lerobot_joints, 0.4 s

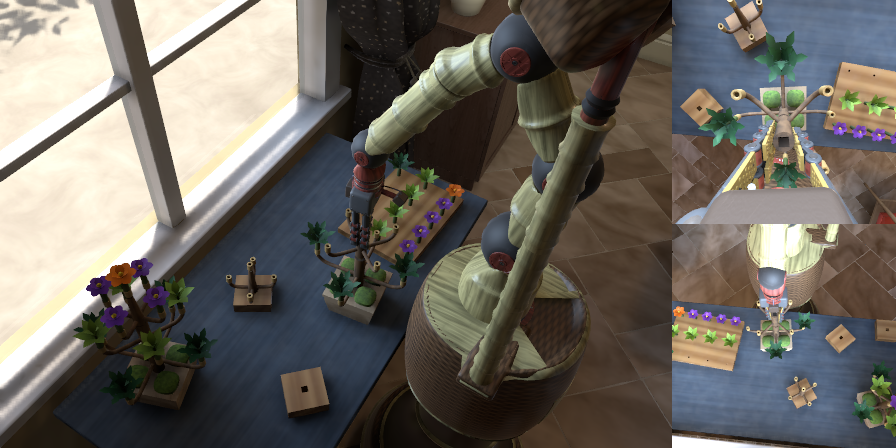R joints -2 -10 32 126 0 32 -9, 368 11 286, 0 0 -100, 18 -98 0, 27. Torso joints 252. Base. Camera -83 839 1390, 36 -56 -75, -82 -56 3
{"j1.pos": -1.6, "j2.pos": -9.7, "j3.pos": 32.0, "j4.pos": 126.2, "j5.pos": 0.2, "j6.pos": 31.5, "j7.pos": -9.2, "grip.pos": 20, "t1.pos": 251.9, "forward.pos": 0.0, "left.pos": 0.0, "turn_left.pos": 0.0}

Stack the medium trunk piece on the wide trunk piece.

{"j1.pos": -1.6, "j2.pos": -8.6, "j3.pos": 33.0, "j4.pos": 126.0, "j5.pos": 0.1, "j6.pos": 29.7, "j7.pos": -9.1, "grip.pos": 36, "t1.pos": 251.9, "forward.pos": 0.0, "left.pos": 0.0, "turn_left.pos": 0.0}
